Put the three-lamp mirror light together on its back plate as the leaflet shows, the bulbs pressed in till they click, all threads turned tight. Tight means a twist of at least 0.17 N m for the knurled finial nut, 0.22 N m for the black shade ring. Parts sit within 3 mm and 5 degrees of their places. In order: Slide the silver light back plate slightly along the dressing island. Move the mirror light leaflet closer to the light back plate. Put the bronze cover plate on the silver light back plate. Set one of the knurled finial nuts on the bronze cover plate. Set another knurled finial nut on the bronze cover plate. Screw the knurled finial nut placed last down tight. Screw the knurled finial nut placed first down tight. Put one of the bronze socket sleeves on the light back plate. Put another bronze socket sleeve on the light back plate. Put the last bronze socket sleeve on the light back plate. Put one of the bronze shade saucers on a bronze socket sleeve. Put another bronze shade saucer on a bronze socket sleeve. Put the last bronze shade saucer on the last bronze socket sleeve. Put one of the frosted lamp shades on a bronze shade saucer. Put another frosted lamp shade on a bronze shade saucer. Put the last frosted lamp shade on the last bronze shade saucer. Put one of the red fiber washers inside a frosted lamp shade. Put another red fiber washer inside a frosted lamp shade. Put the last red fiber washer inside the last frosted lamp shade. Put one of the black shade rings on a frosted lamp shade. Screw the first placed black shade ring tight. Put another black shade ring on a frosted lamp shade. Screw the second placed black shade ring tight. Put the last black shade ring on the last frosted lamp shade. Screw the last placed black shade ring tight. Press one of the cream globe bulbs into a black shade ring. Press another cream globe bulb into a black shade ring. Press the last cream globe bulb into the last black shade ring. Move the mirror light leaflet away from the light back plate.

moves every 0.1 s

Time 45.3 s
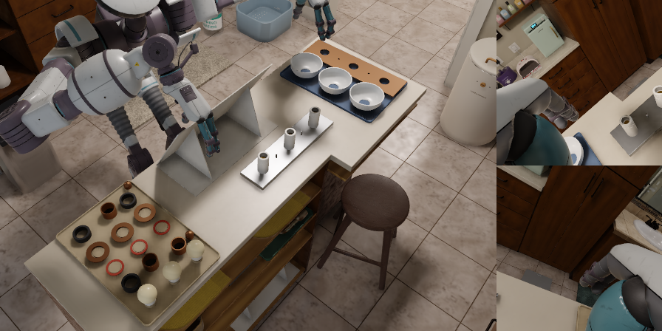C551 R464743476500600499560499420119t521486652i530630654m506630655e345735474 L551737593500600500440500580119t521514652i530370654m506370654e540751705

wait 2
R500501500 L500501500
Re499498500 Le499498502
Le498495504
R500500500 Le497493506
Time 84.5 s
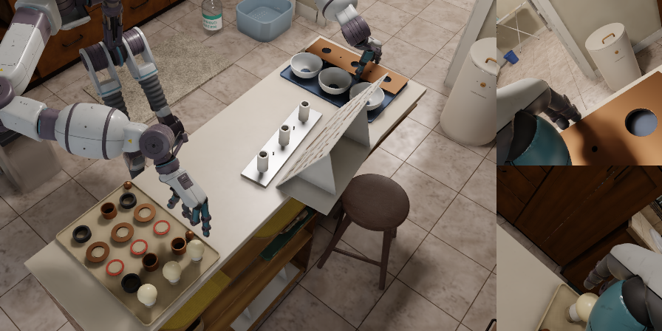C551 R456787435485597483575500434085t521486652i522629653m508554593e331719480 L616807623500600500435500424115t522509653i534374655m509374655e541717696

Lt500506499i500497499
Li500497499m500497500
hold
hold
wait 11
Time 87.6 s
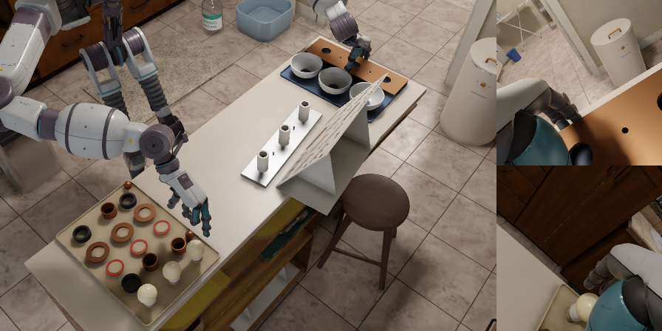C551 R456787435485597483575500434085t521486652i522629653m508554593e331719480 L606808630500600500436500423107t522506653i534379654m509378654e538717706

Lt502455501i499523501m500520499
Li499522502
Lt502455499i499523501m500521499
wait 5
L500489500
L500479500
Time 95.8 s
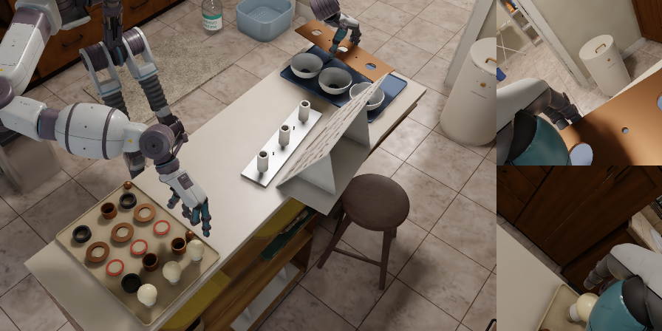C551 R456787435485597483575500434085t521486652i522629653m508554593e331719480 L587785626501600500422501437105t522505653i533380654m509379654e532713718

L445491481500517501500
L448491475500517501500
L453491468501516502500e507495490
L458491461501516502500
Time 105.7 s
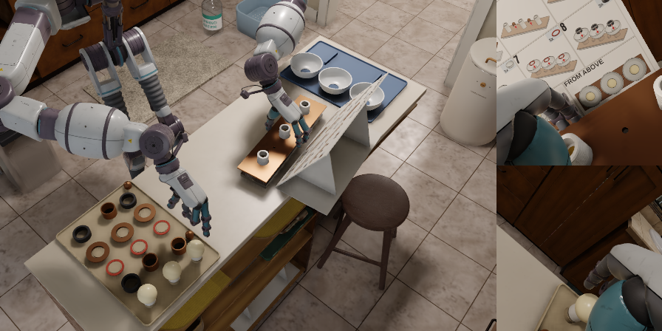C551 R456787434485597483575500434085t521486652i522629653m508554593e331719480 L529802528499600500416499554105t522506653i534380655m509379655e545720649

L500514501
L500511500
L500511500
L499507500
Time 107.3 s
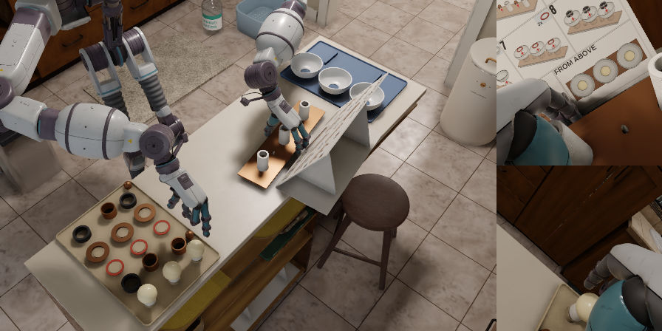C551 R456787435485597483575500434085t521486652i522629653m508554593e331719480 L529809528499600500416499554110t522509653i534378654m509378655e545724649

Lt500500501m500499500
Lt500503500i500497501m500496500
Lt500506499i500492500m500492500
Lm500494500
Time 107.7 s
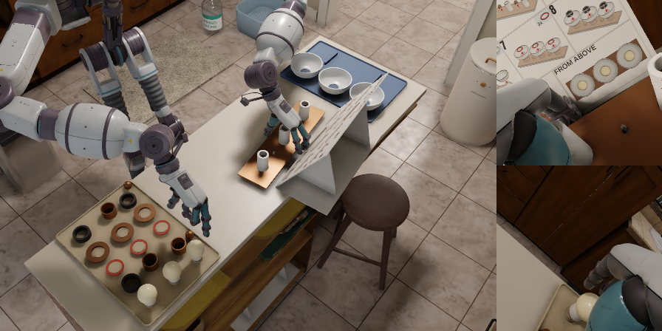C551 R456787435485597483575500434085t521486652i522629653m508554593e331719480 L529809528499600500416499554118t522512653i534373655m509373655e545724649

Lt500502499
hold
Li500497499
hold
hold
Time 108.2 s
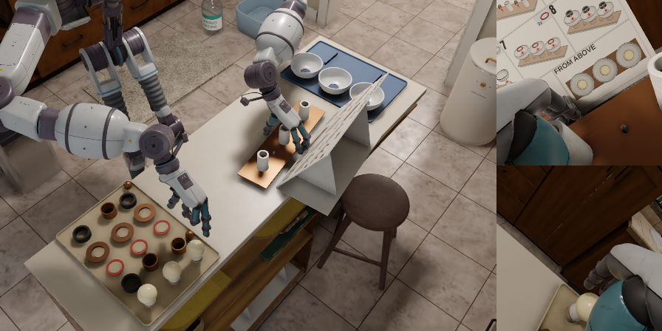C551 R456787435485597483575500434085t521486652i522629653m508554593e331719480 L529809528499600500416499554119t522514652i534370654m509370655e545724649

Li500497499
hold
hold
hold
hold
Li500499500
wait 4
Li499500500
hold
hold
Li500501500
hold
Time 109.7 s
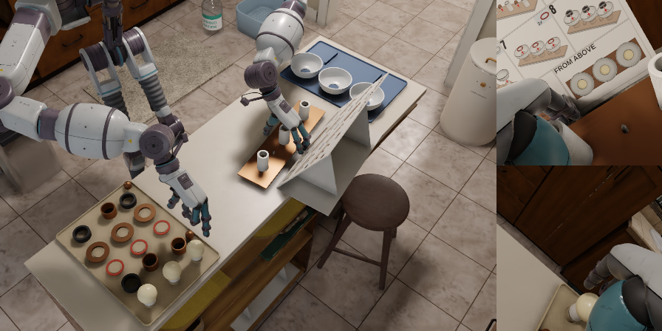C551 R456787435485597483575500434085t521486652i522629653m508554593e331719480 L529809528499600500416499554119t522513652i533370654m509370655e545724649

Li501500500
hold
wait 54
R500503500t500503501i500490502 L500487500
R500506500t500506501i500487502 L500473500e501486503
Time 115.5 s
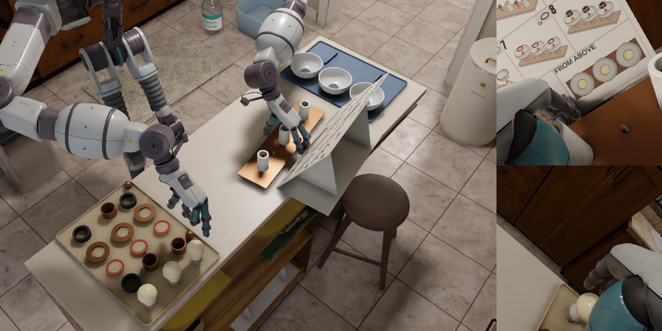C551 R456787434485597483575500434083t522487652i522627653m508554593e331720480 L529807528499600500416499554119t522513652i534370653m509370655e545723649

R499507500t500509501i500486501 L500460500e502480505
R499506501t500510500i500489500 L500458505e502480508
R498508501t500510500i500489500 L504465522501498500500e503484524
R500506500t500510500i500489500 L508473540500496500500e502488540
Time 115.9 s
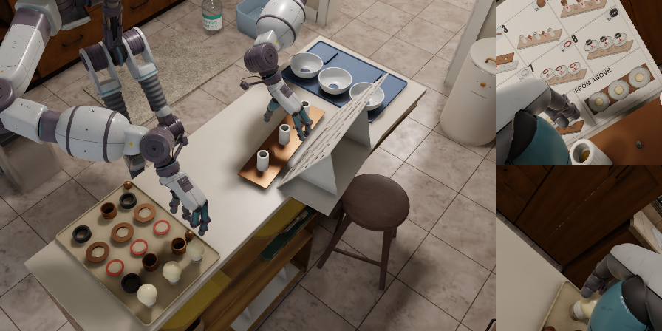C551 R456791435485597483575500434062t522499653i522609654m508554593e331721480 L530791532500600500416500554119t522514652i534370653m509370655e546715654

R500506501t499510500i499489500 L510483553500495500500e501491552
R500507502t500511500i500490500 L511489557500495500500
R499507501t500511500i500490500 L511491557501495500500
R499506500t500511500i501489500 L511490556501494501500
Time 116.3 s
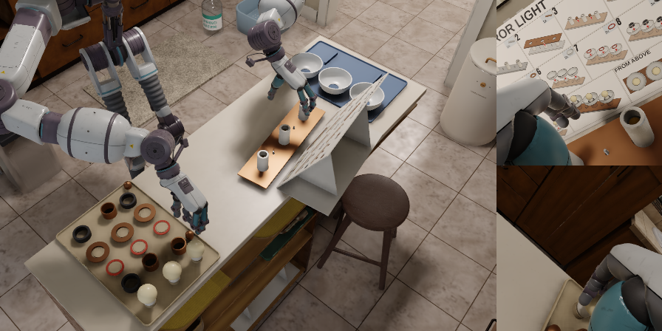C551 R456793435485597483575500434045t521511653i522597654m508554593e331722481 L534786551500600499412500548119t522514652i534370653m509370655e545713676

R499507500500499500500t500511500i501489500 L510490556501494501500
R499508500t500510500i500496500 L510491557501494500500
R499507500t500510500i500496500 L511490557501495500500
R499507501t500509500 L511490557501495500500
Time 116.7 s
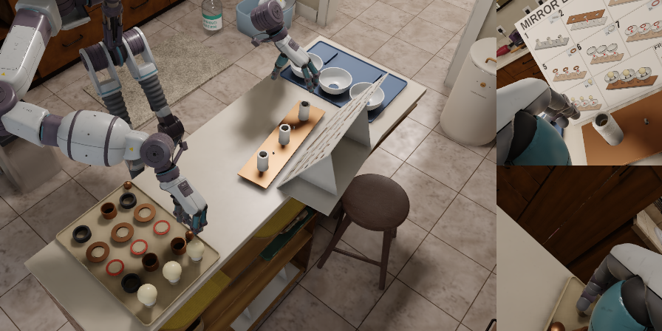C551 R455796435485597483576500435025t521525653i522587654m508554593e330724481 L539781577500600500408500540119t522514652i534370653m509370655e540713700

R500507501t500501500i500495500 L511491557501495501500
R500507500t500499500i500500501 L510491557501494500500
R500507499t500501500i500500501 L511490556500494500500
R499507500t500504499i500497499 L510490556500495500500
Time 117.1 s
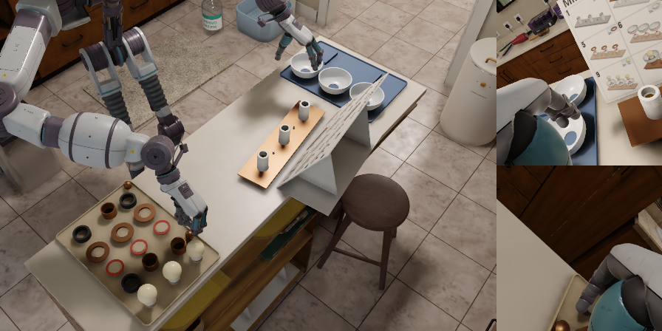C551 R455799435485597483576500435021t521528653i523585655m508554593e331725481 L543777600500600500406500533119t522514652i534370653m509370655e529712725

R499510501t501511498i501490497m500500497 L511491557500495501500e463500554
R499512500t500502500i500500499m500500501 L510490557501494500500e460503551
R499517500m500500501 L511490556501494500500e458506547
R500517500i499506501 L510490556500495500500
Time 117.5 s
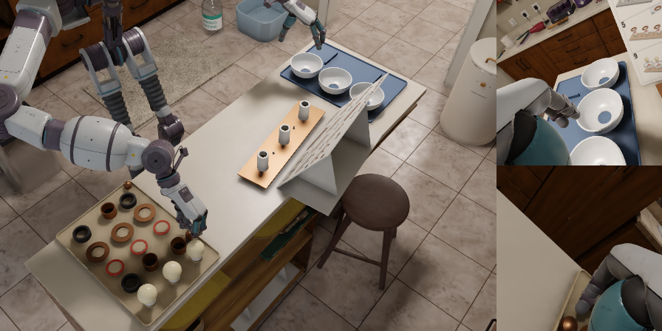C551 R455804435485597483576500435015t521533653i523582654m509554593e331727481 L548773623500600500403500525119t522514652i534370653m509370655e512713746

R500513500 L511491556500495500500
L510491556501495500500
L510490553501495500500e455504532
L509491548500495500500e458505527
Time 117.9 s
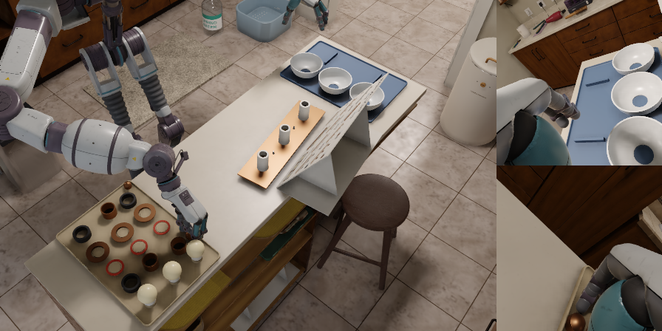C551 R455807435485597483576500435017t521532653i523584654m509554593e331729481 L552769646500600500402500519119t522514652i534370653m509370655e493714763

L507494536500496500500e469504518
L504496523e480502511
L502499511501499500500
L502499503500499500500
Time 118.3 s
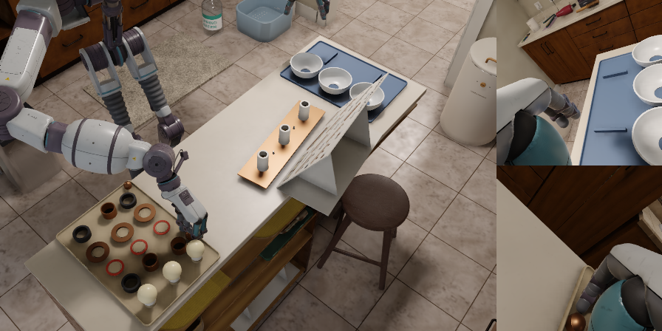C551 R455807435485597483576500435017t521532653i523584654m509554593e331729481 L554767657500600500401500515119t522514652i534370653m509370655e483716768

hold
hold
hold
hold
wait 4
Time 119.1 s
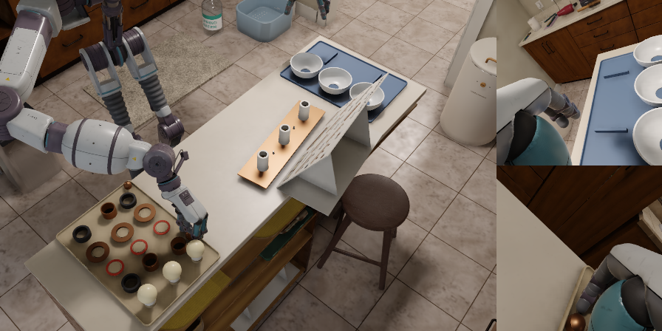C551 R455807435485597483576500435017t521532653i523584654m509554593e331729481 L555767657500600500401500514119t522514652i534370653m509370655e483716768

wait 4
Rt500502500i500499500
Rt500506500i500496500
Ri501493500
Ri501491500
Rt500503500i500497500
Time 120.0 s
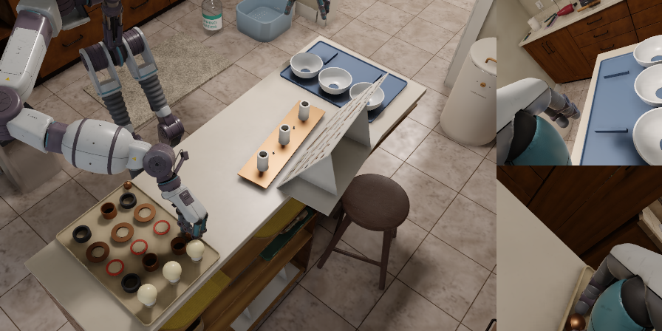C551 R455807435485597483576500435010t521536653i523580655m509554593e331729481 L555767657500600500401500514119t522514652i534370653m509370655e483716768

Rt500501500i500500499
Rt500505499i500498499m500500498
Rt501508497i501494498m500499496
Rt501509497i501493498
Rt501508498i501492498m500500496
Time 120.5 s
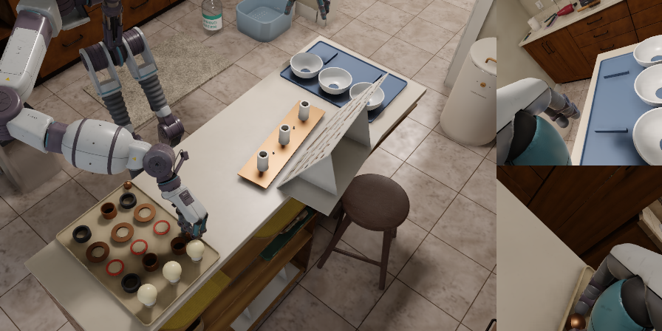C551 R455807435485597483576500435007t522538652i523579654m509554590e331729481 L555767657500600500401500514119t522514652i534370653m509370655e483716768

Rm500500496
Rm500500496
Rm500500496
hold
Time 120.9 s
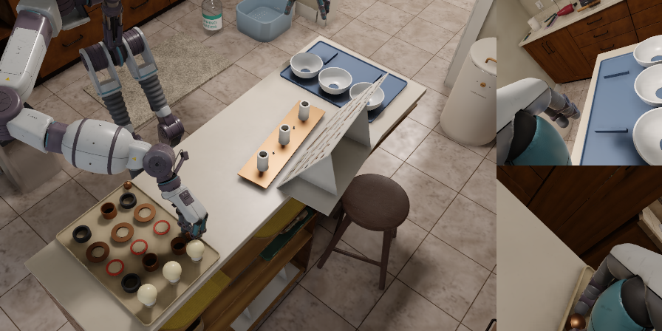C551 R455807435485597483576500435008t521538653i523578654m509554585e331729481 L555767657500600500401500514119t522514652i534370653m509370655e483716768

Rm500500496
hold
Rm500501497
hold
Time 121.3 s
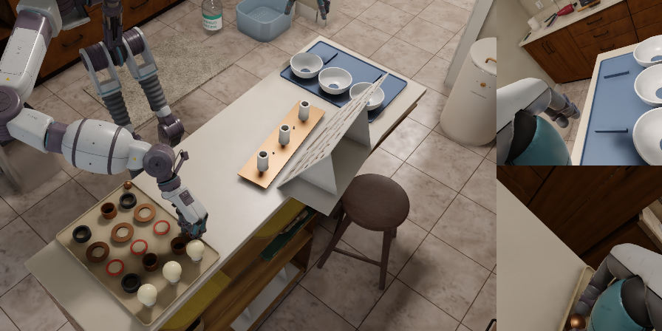C551 R455807435485597483576500435008t522538653i523578654m509555580e331729481 L555767657500600500401500514119t522514652i534370653m509370655e483716768

hold
Rm500501499
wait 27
R501488501
R504475504e500486498
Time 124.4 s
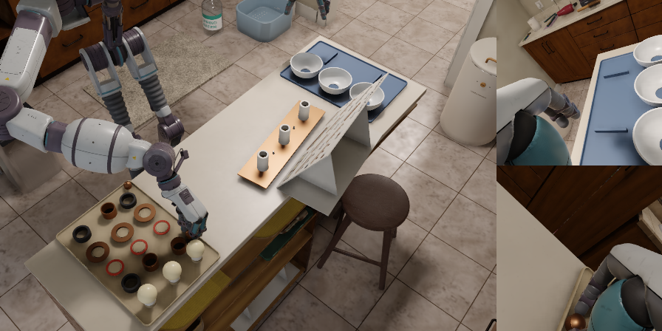C551 R455806435485597483576500435008t522538653i523578654m509556579e331728481 L555767657500600500401500514119t522514652i534370653m509370655e483716768

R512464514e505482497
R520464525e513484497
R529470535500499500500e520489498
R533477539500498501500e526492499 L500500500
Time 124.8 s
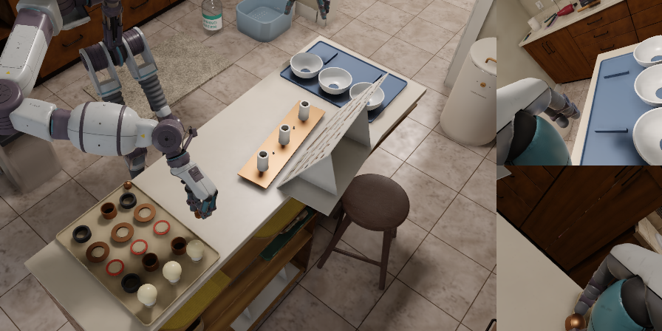C551 R464791446486597483577499436008t522538653i523578654m509556579e335722480 L555767657500600500401500514119t522514652i534370653m509370655e483716768

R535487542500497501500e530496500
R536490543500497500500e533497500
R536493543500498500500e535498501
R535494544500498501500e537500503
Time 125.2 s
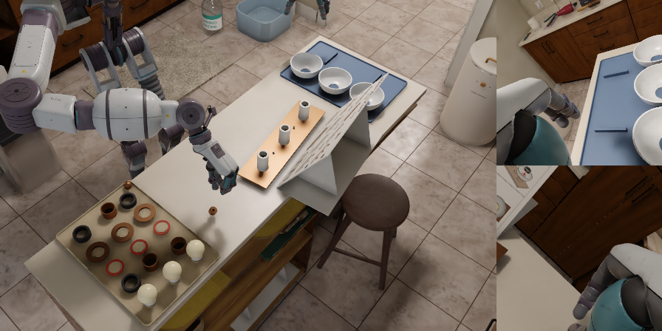C551 R479787464486597482579500438000t522545651i524572653m509556579e348721480 L554767657500600500401500514119t522514652i534370653m509370655e483716768

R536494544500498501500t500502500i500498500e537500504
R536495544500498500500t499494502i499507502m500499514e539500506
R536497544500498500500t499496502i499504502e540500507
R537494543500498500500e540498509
